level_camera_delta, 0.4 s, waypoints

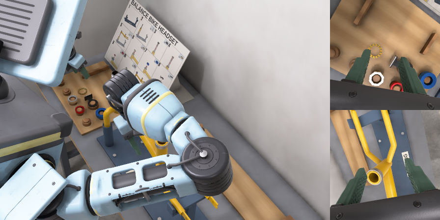R -22 941 764, 32 95 -6, -85 26 -46, 65. L -301 1150 1279, 25 94 24, 78 -5 -62, 48. Base. Camera 1276, 2 73 69, 100 -2 0

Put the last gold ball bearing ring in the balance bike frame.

R500500500 L492577514500486506500 B500500500
